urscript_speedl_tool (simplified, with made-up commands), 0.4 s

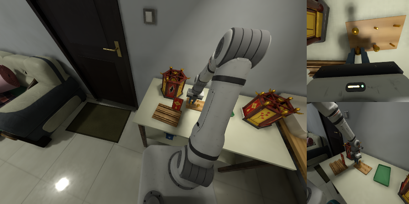R 304 647 505, 0 100 0, 95 0 -31, 18. Base. Camera 706, 0 79 62, 100 0 0

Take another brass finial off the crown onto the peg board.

speedl(in_tool([0.001, 0.000, 0.029, 0.00, 0.00, 0.00]), a=5)
rq_move(255)
set_base([0.000, 0.000, 0.000])
